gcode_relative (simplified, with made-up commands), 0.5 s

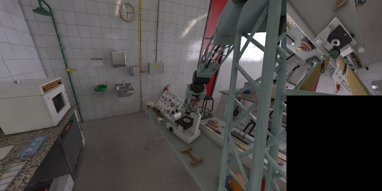R 655 -456 303, 39 -28 -87, 59 81 0, 43. Base. Camera 68 180 713, 88 -30 -37, -32 -95 0

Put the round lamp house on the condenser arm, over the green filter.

G91 G1 X-0.5 Y27.9 Z31.7 A-0.2 B0.2 C0.5 S71.7
